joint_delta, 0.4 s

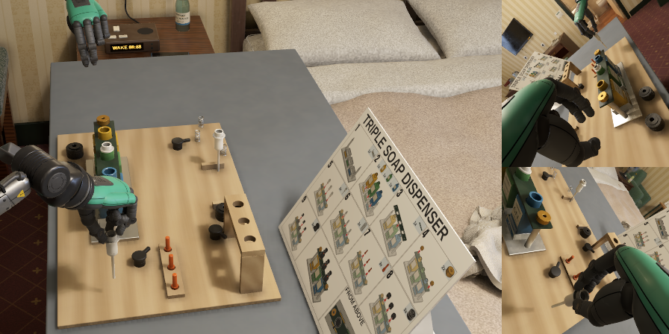R joints 129 85 -104 120 101 -59 -4, 485 -255 153, 6 5 -100, 76 64 7, 11, tips 15 34 125, 23 57 125, 6 63 126, -10 41 61, -21 39 56. L joints 136 82 -110 100 143 -72 -66, 476 278 204, 13 -28 -95, -15 94 -30, 28, tips 15 -25 124, 24 -68 125, 7 -68 125, -10 -40 66, -21 -39 60. Torso joints 171. Base. Camera 483 -1174 902, 20 80 -56, 98 -22 4

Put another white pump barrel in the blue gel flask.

R601364477495511488647489t500505499i500499500m500495498r500500500l500500501 L465502539500494497504499t500500500i500500500m500500500r500500500l500500500 B500500500
